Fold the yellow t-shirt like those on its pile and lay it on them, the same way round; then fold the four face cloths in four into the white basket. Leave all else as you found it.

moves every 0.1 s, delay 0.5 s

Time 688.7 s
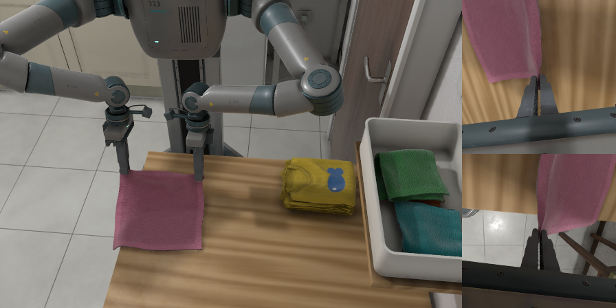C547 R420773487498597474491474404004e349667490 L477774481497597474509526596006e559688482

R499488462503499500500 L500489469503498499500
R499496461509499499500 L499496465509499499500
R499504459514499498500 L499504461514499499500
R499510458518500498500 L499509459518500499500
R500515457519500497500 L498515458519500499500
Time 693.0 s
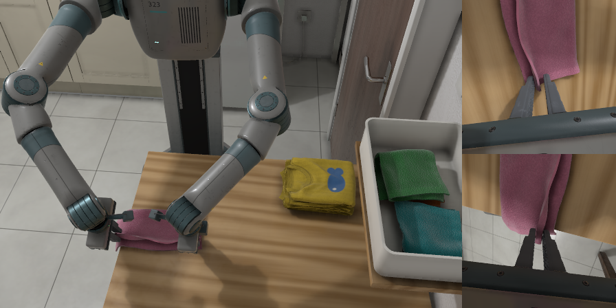C547 R419789440503593536492536407020e373688480 L477789437503593536507464593020e527701477

R498482492492500501500 L503484490492500501500
R496473495491500501506e486474503 L506475491491500501503
R495468498490500501500e483469506 L509468492490500501500e525475499
R493467500490501501504e480469507 L513466494490500501500e530473501
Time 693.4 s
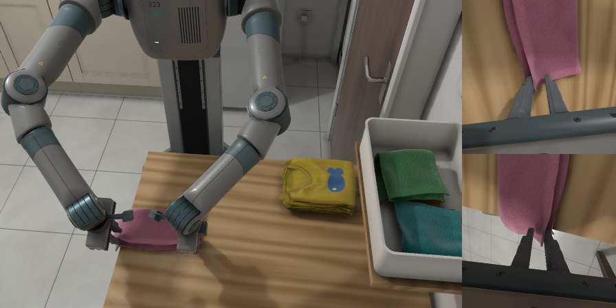C547 R419789439503594534492534406022e373688480 L476789436503594534507466594024e527700477

R493476502493506498500e478481508 L516470496492500501500
R493487502496512495500e477492509 L518477498494500501500
R493496504499517493500 L519483498496500501500
R494498504500520492506 L521486499497500500503
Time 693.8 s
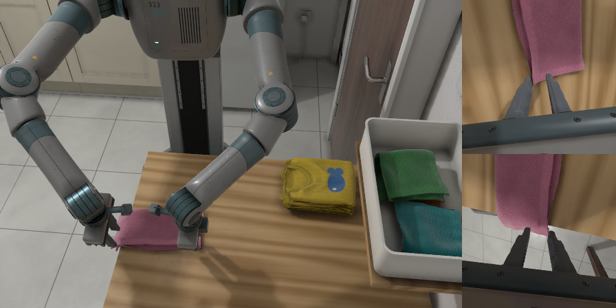C547 R418783436502597525492525404036e370683480 L477784432502597525508475597030e531696476

R494500506500521491500 L523487500497500500500
R494499507500521491504 L525488501497500500504
R493500509500520491500 L526489502497500500500
R494499509500520491503 L526490502497500500500
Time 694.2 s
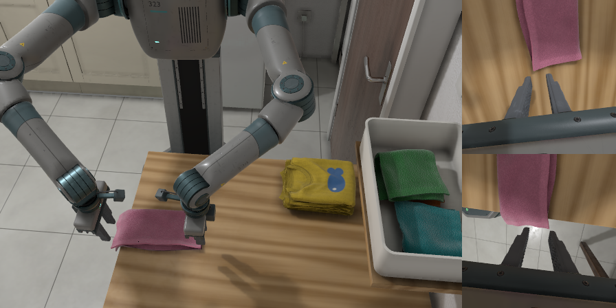C547 R416776436506598517485518403040e362674483 L482775431501599516508484598030e541688477

R494500509500520491500 L527491502497500501500
R495500509500520491504 L528492502497500501500
R496501509500520492500 L528493502
R496500509500520492503e478501517 L527493502497500500503e521493508
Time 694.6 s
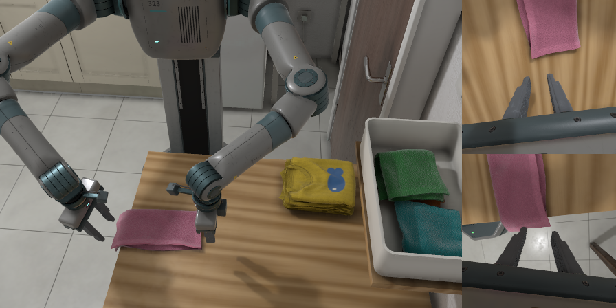C547 R414776437519597514465520409050e352675487 L490771430501599512508488599034e549685479

R497500509500520492500 L526494502497500500500
R497500509501520491500 L525494502497500500500
R498501508504519490500 L523495502
R498502508507517488504 L523495501498500500500
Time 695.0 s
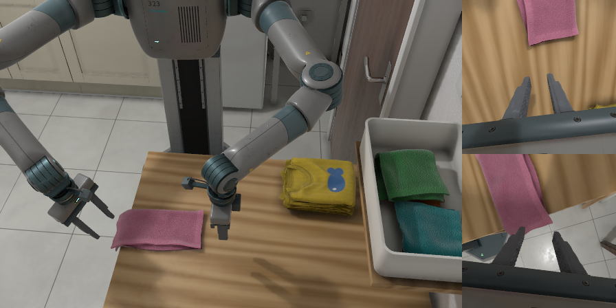C547 R412776440531595509448525419057e342677493 L498768431500600509508491599034e558683481

R498503507510515487500 L522496501
R499504507511514487500 L522496501498500500500
R499505508512514487500 L521496501
R500506508511514487504 L521496502
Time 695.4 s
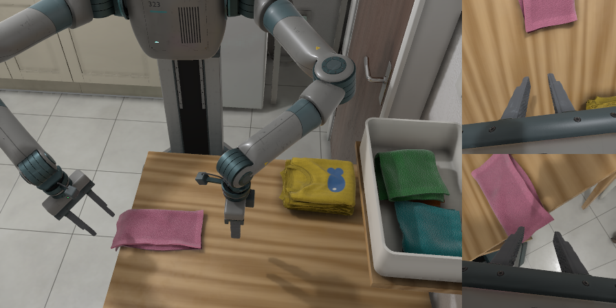C547 R411777443541591501433531432060e334677499 L507767431500600505508495600037e566681485

R499507508511515487500 L521496502499500500500
R500508508511515487500 L521497502499500500500
R500508508512515487500 L520497501
R500509508512514487504e494524512 L520497501498500500503e511497507
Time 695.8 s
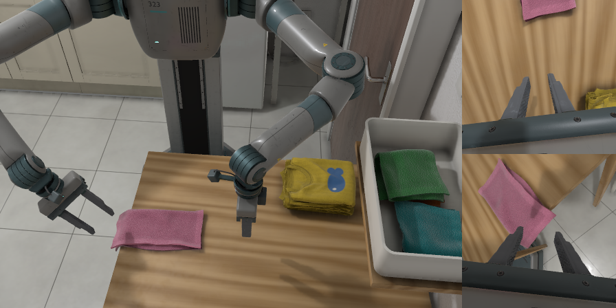C547 R410778445553585502428547449064e328682504 L514765431500600504508496600037e572680488

R500510508511514487500e495525511 L519498501
R501510509511514486500e494529515 L519498502
R501511509511515486500e493535519 L519498502499500500500
R501510508511514487500e494535520 L518498502
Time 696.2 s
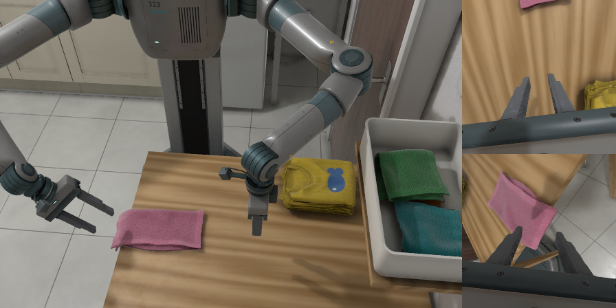C547 R410781447565576503429563468068e324690508 L520765431500600502508498600037e577680491

R500507506508510491500e497528514 L513499501499500500500
Re499516508
L503499501
hold
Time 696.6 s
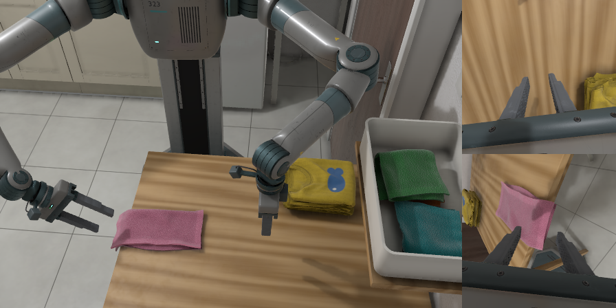C547 R410784449576565501436576488072e322698513 L526764432500600501508499600040e581679493

hold
hold
R501504500499500495507
R503509499499500489512e509534506
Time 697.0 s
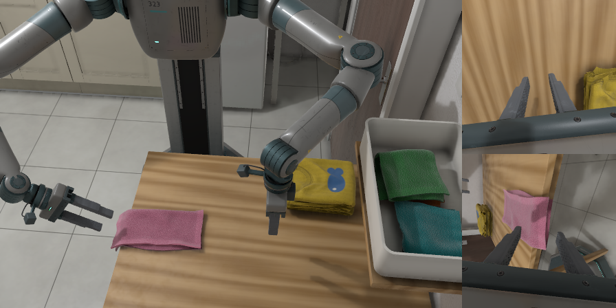C547 R410787451582557498443582502072e320707518 L530764432500600500508500600040e584678496

R504513499499500485500e514547509
R506512499499501484500e516550510
R509509499499501488500e515538506
R513507499e514527502
R517504499e513521498
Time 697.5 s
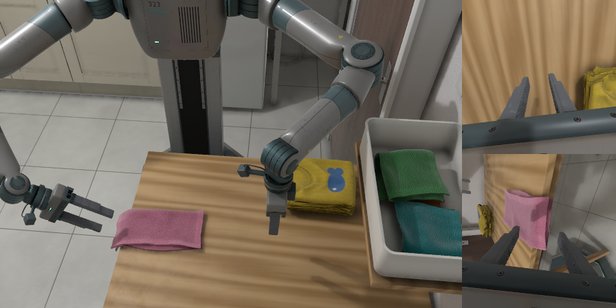C547 R410787451583555498445583501084e320708519 L531764432500600500508500600040e585678496

R520503499e512517498
R521502499e512517498
R521500499500500500500e511513497
R521500500
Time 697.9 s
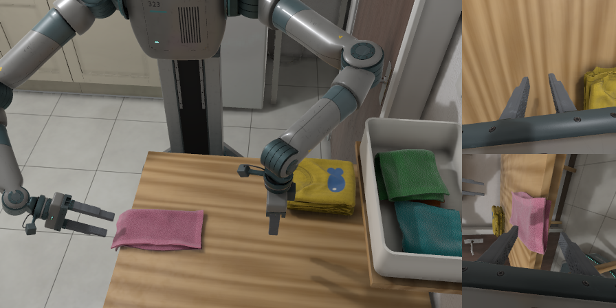C547 R412791450591541498459591501084e323722522 L530764432500600500508500600040e585678496

R521499500
R515499500
R508499500
hold
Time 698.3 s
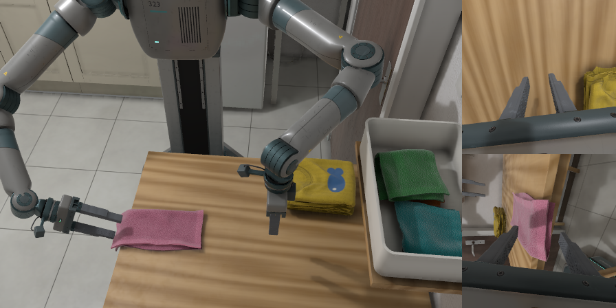C547 R418793449591540497460592501084e327727522 L531764432500600500508500600040e585678496

R501499500500500500486
hold
R500499501
hold
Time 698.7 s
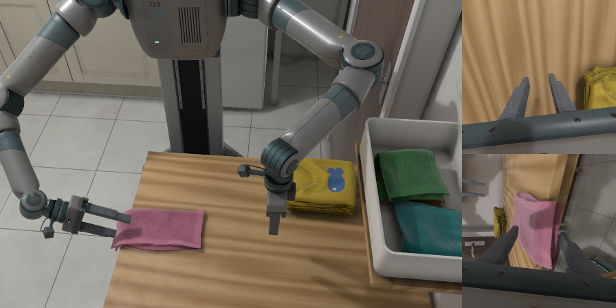C547 R424793449591540498460592501084e329730522 L531764432500600500508500600040e585678496

R500498501500500500486
hold
R499498501500500500486
R498498501
R497498501500500500486
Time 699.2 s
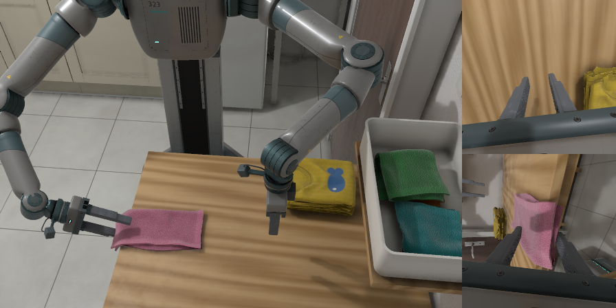C547 R425793449591540498460592501070e330730521 L530764432500600500508500600040e585678496

R497498501
R496497501500500500490
R496497501500500500486
R496497501
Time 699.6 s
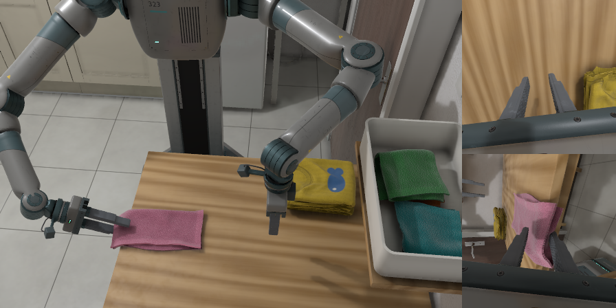C547 R425793449591540498460592501042e330730521 L530764432500600500508500600040e585678496

hold
hold
hold
R500499501500500500493
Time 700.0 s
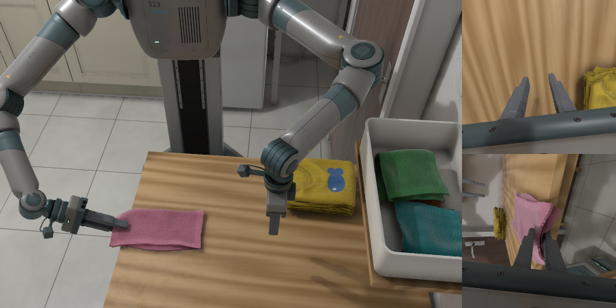C547 R423793449591540498460592502018e329730522 L530764432500600500508500600040e585678496

R500498501500500500493
hold
hold
R500499501
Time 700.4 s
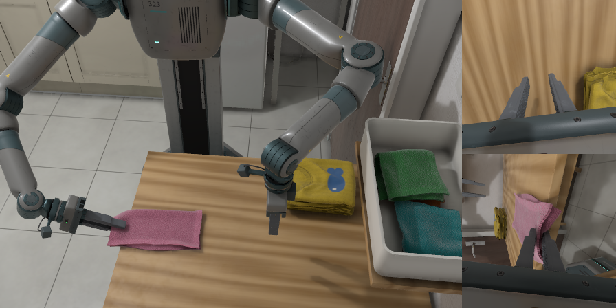C547 R422792449592540498460592502014e329729522 L531764432500600500508500600040e585678496

hold
hold
hold
hold
hold
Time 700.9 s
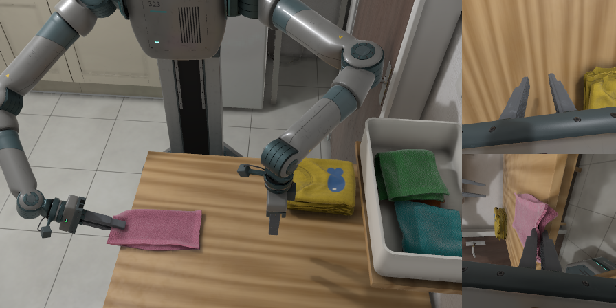C547 R422792449592540498460592502008e329729522 L530764432500600500508500600040e585678496

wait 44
R503491501500500507500
R507483501500500513500
R511475500500500518500
R514474501500500520500
R517472500501500521500e500448471
R519472500501500522500e507443465
R522473500501500523500
R524475500501500523500
R524479500501500524500
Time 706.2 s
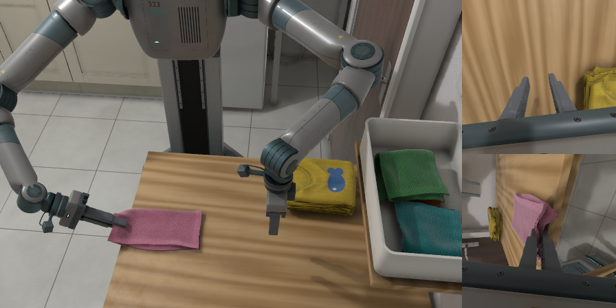C547 R424788449587550498450587502008e326722519 L530764432500600500508500600040e585678496

R524482500501500524500
R524487500501500525500
R524491499501500525500e555456458
R525495499501500525500
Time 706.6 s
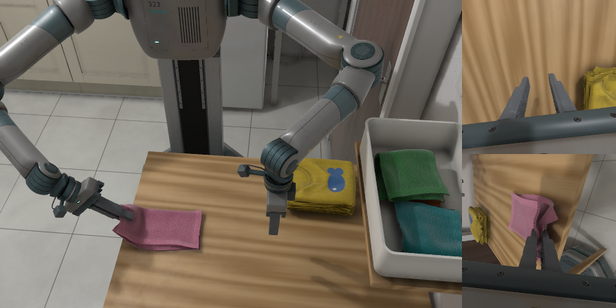C547 R430780449572569498431572502008e327705510 L530764432500600500508500600040e585678496

R525499499501500525500
R525503500501500526500
R524505500501500525500
R523508500501500525500
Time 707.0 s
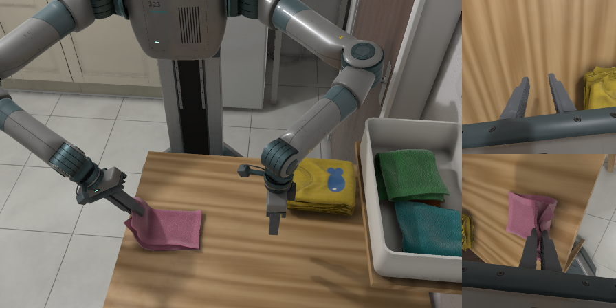C547 R438774449552586499414552503008e337688497 L531764432500600500508500600040e585678496

R521510500500500523500
R520513500500500523500
R519514501500500521500e576503488
R518514501500500517500
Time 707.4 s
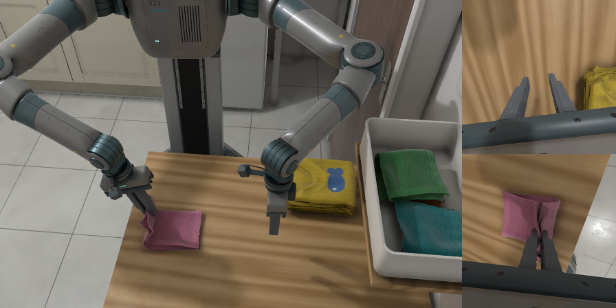C547 R446773448526597500404526503008e358677485 L531764432500600500508500600040e584678496

R516513501500500513500
R514512500500500510500
R513513501500500508500
R512512501500500506500
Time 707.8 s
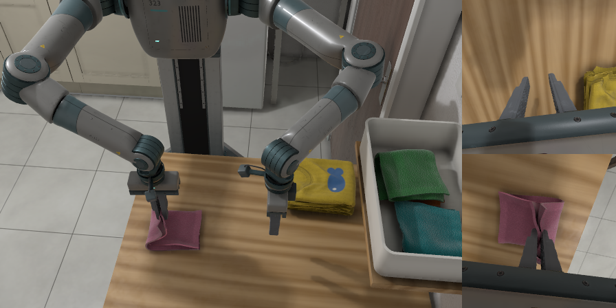C547 R453777448500600501400500503008e382673478 L531764432500600500508500600040e584678496

R512511500
R511510500499500503500
R510509501
R507506501
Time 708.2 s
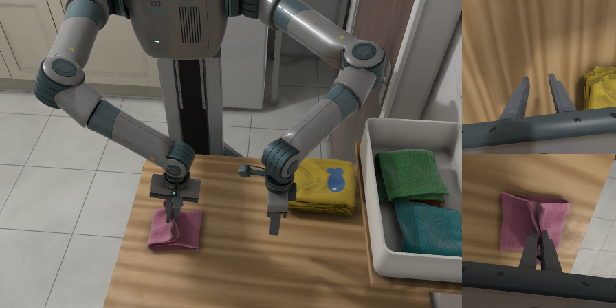C547 R459782448483598501402483503008e401675476 L531764432500600500508500600040e585678496

hold
hold
hold
hold
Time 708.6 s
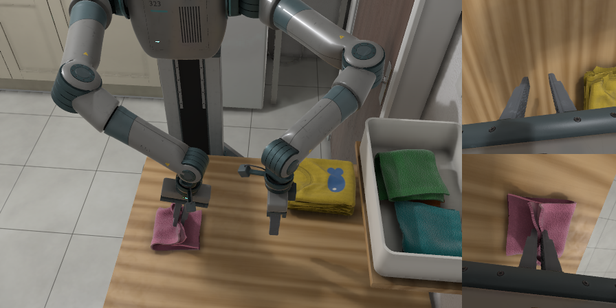C547 R463786448477597501403477503008e409680476 L531764432500600500508500600040e584678496

hold
R499500501
R498500500
hold
hold
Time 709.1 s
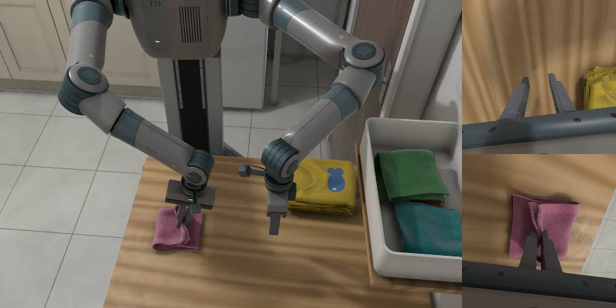C547 R465787448476597500403476503008e412681477 L531764432500600500508500600040e584678496

R499499501
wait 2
R499499501500500500504
R500499501500500499515
R500498501
R502498501500500498500
R506497501500500497500
R511497500500500496500
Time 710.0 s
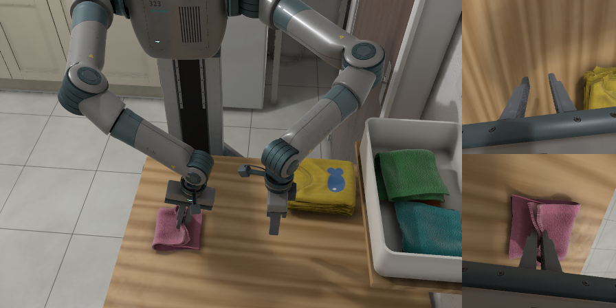C547 R465788448476597501403476503008e412681477 L531764432500600500508500600040e584678496

R517497500500500496500
R521497500500500495500e511504501
R524496500500500495500e512503502
R524495499499500494500e512501501
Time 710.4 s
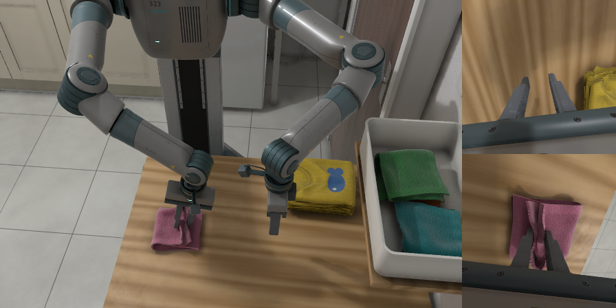C547 R465787448477597501403477503023e411681477 L531764432500600500508500600040e584678496

R521494500499500494500e506502501
R517492500499500494505e502502500
R510484501500500493500e491496499
R504476502500500491500e479488498
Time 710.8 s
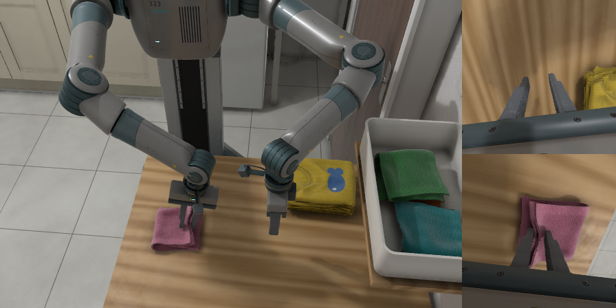C547 R470787447481598501402481503023e413682477 L531764432500600500508500600040e584678496

R498468502500500490500
R494464503499500490508
R485466504499500488500
R474470505499500485505
